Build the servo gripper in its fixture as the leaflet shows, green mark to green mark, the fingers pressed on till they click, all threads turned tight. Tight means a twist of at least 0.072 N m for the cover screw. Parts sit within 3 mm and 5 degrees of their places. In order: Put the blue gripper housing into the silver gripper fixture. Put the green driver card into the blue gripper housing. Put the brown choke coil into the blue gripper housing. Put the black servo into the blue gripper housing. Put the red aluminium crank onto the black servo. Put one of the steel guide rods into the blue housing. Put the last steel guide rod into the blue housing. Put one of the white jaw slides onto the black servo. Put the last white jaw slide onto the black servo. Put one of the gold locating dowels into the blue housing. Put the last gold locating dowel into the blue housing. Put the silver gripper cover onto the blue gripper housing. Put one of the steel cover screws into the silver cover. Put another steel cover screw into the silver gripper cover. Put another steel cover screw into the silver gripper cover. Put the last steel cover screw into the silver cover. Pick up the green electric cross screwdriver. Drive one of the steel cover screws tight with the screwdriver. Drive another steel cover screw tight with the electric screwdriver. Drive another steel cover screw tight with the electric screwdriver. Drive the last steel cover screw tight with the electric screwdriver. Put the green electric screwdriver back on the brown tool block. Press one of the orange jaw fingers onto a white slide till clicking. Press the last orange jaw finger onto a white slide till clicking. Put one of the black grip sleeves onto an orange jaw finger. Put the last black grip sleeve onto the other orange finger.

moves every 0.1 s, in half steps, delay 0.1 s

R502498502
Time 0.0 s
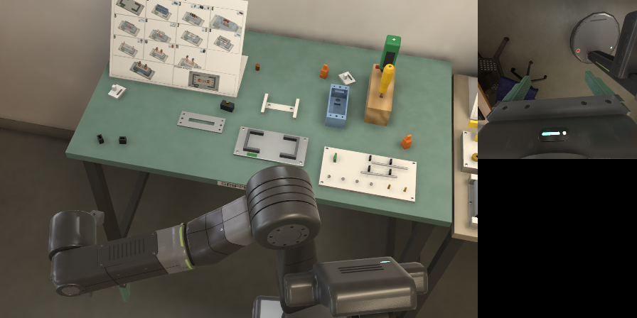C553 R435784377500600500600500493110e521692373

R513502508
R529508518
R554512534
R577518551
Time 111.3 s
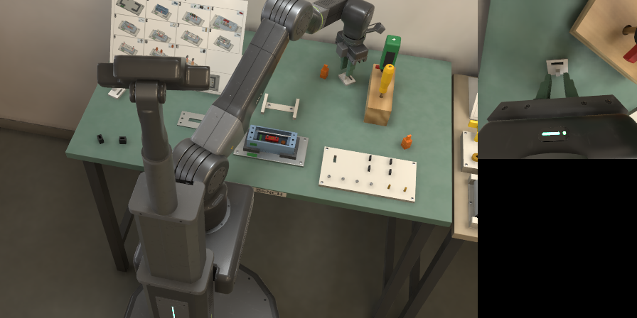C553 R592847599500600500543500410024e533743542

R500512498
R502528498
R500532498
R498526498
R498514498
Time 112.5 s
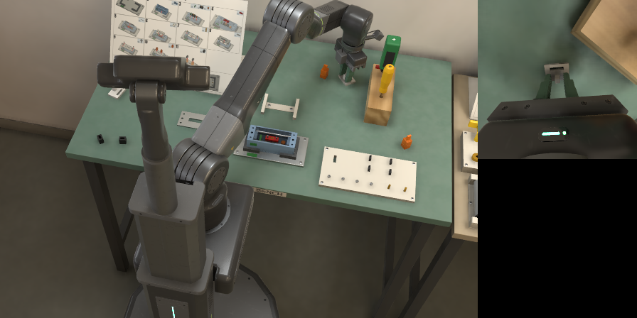C553 R592854598500600500543500410024e535747543

hold
hold
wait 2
R498494498
R498478498
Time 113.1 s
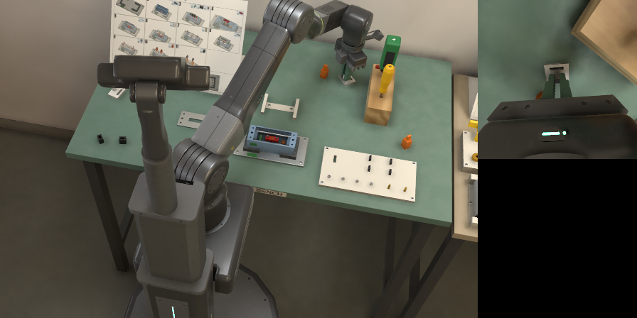C553 R592853598500600500543500410009e535747543

R493458495500502500500
R478436479500506500500
R459428460500510500500
R437444437500516500500
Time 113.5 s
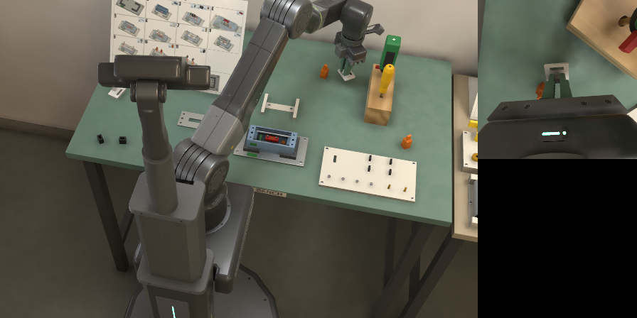C553 R588842594500600500539500408009e530736538

R421470421500520500500
R414488414500522500500
R411494413498522500500
R411498411498524500500
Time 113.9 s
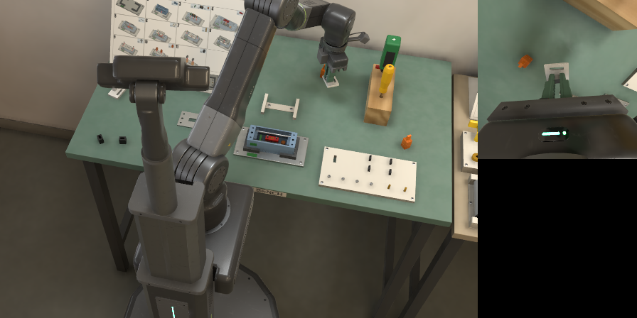C553 R571838577500600500524500403009e520719528

R413498410500524500500
R413498412500522500500
R413498412500522500500
R411500413498522502500
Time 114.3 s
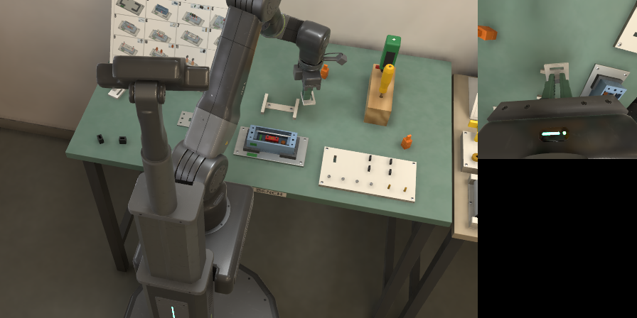C553 R552838558501600500507500400009e510707517

R411498413498522502500
R413498412500524500500
R418498414500522500500
R427500424500518500500
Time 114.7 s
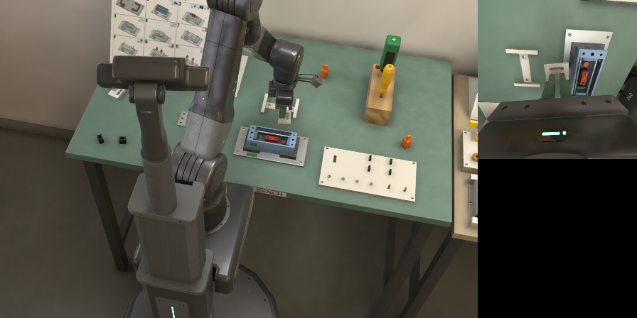C553 R533838540501600500490500400009e500699507

R440500439500516502500
R457500458498512502500
R473500472498508500500
R486500486
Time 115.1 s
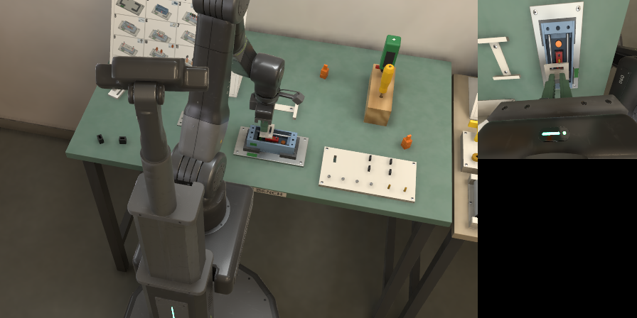C553 R524838530500600500481500402009e495696502

hold
R500498500
hold
hold
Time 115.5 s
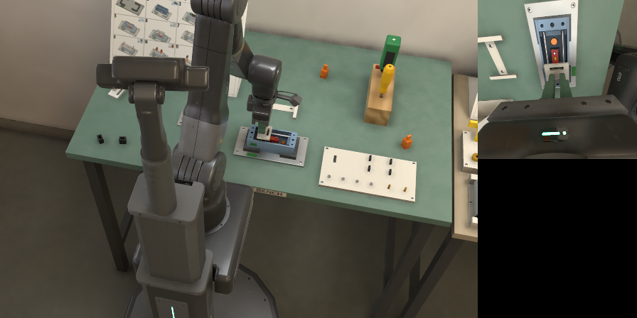C553 R523838530500600500481500402009e494696501

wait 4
R500502500
hold
hold
R500498498
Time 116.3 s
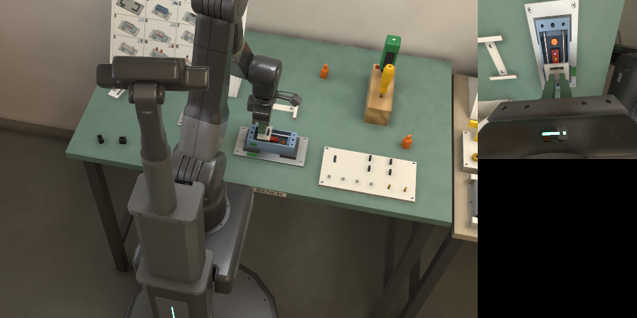C553 R523838530500600499481500402009e495696502

hold
hold
R500502500496500501500
R500504500492502501500
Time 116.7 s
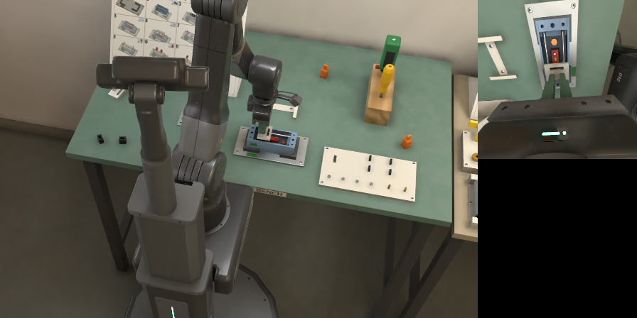C553 R523838530500600499481499402009e495696502

R500506500490502502500
R498506500490500504500
R498506500
R500504500
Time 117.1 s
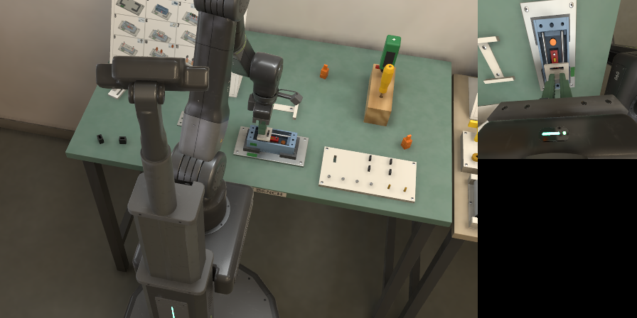C553 R523840530498600492480492402009e496698506

R500502500
R500502502
R500502502502500500500
R500502500504500499500
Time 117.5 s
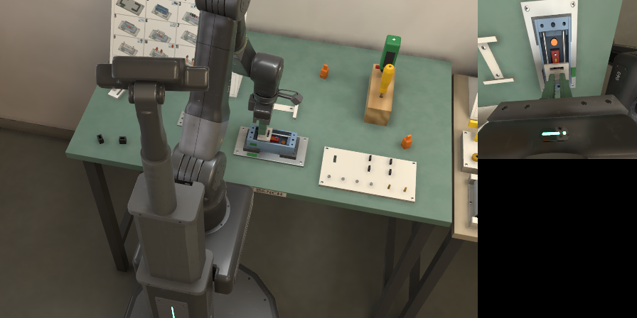C553 R523841530498600493480493402009e496699507

R498504498506500497500
R497504496508500497500
R499504496508500499500
R499504496508500499500
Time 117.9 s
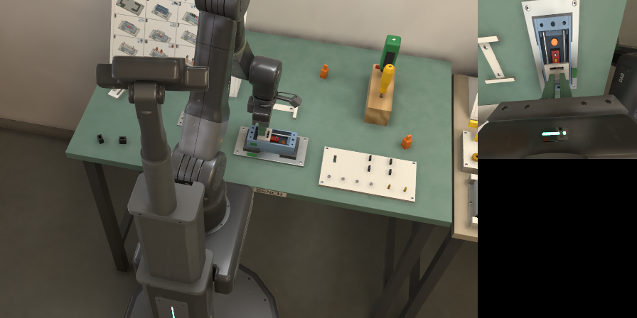C553 R523842530500600498480498402009e496698506

R500504498
R500504500502500500500
hold
hold
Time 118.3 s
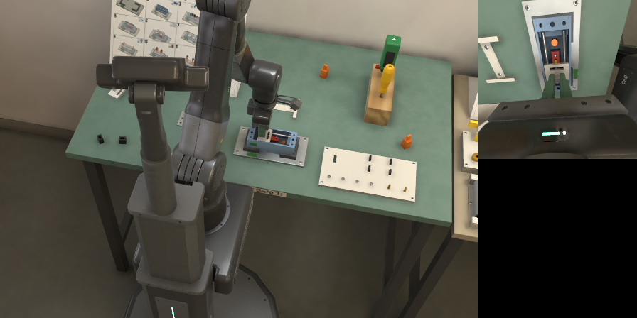C553 R523843530500600500480500402009e497698506

R498500498
hold
hold
hold
R500500498500500500510
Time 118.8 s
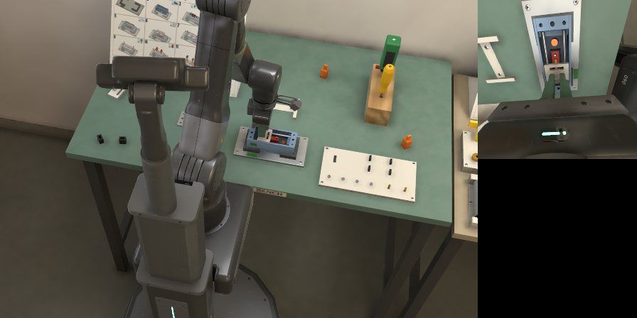C553 R523843530500600500480500402009e497698506

R500500498500500500506
hold
hold
hold
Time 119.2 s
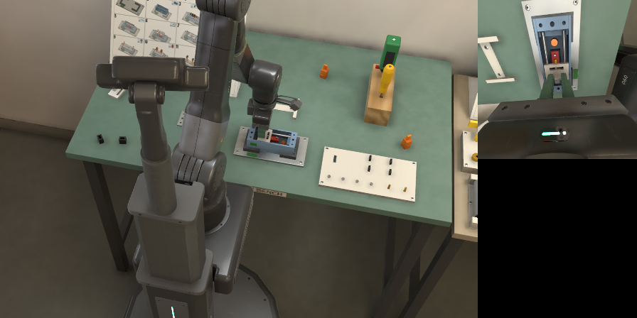C553 R523843530500600500480500402018e497699506

hold
R500492500
R500478500
R498472498
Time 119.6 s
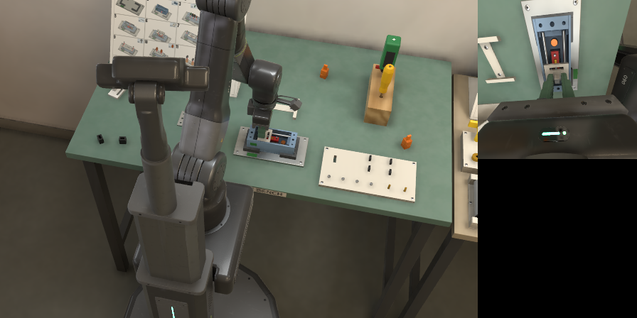C553 R523842530500600500480500402015e496697504

R498472498
R500480498
hold
R500498500
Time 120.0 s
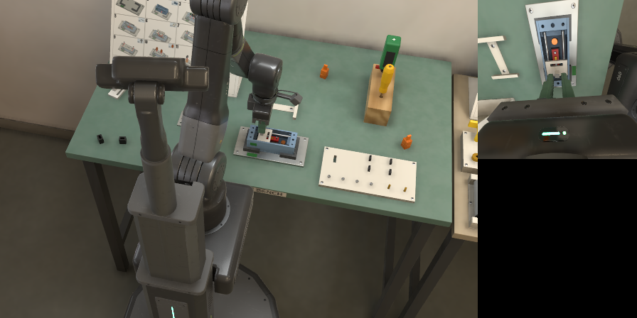C553 R523837530500600500480500402015e494695500

hold
hold
hold
R481502507500494500509
R458504517500486500500
